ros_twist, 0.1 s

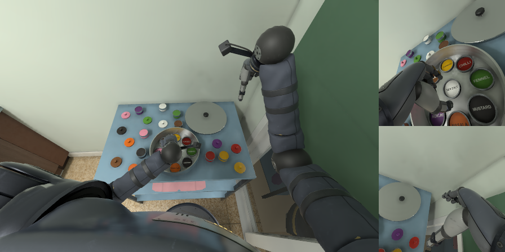R 574 -54 372, 0 0 -100, 100 0 0, 96, tips 15 -12 123, 21 106 124, 4 106 125, -13 107 122, -28 104 102. L 400 175 59, 0 0 -100, -86 -51 0, 38, tips 15 -11 125, 15 -83 125, 6 -44 75, -10 -40 66, -21 -39 59. Base. Camera 120 20 719, 55 15 -82, 27 -96 0

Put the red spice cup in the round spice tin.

right_twist: {linear: {x: 0.000, y: 0.000, z: 0.000}, angular: {x: 0.00, y: 0.00, z: 0.00}}
right_gripper: {position: 0.096}
right_thumb: {thumb_x: 0.000, thumb_y: 0.000, thumb_z: 0.000}
right_index: {index_x: 0.000, index_y: 0.000, index_z: 0.000}
right_middle: {middle_x: 0.000, middle_y: 0.000, middle_z: 0.000}
right_ring: {ring_x: 0.000, ring_y: 0.000, ring_z: 0.000}
right_little: {little_x: 0.000, little_y: 0.000, little_z: 0.000}
left_twist: {linear: {x: 0.026, y: -0.024, z: 0.001}, angular: {x: 0.00, y: 0.00, z: 0.00}}
left_gripper: {position: 0.038}
left_thumb: {thumb_x: 0.000, thumb_y: 0.000, thumb_z: 0.000}
left_index: {index_x: 0.000, index_y: 0.000, index_z: 0.000}
left_middle: {middle_x: 0.000, middle_y: 0.000, middle_z: 0.000}
left_ring: {ring_x: 0.000, ring_y: 0.000, ring_z: 0.000}
left_little: {little_x: 0.000, little_y: 0.000, little_z: 0.000}
cmd_vel: {linear: {x: 0.000, y: 0.000}, angular: {z: 0.00}}
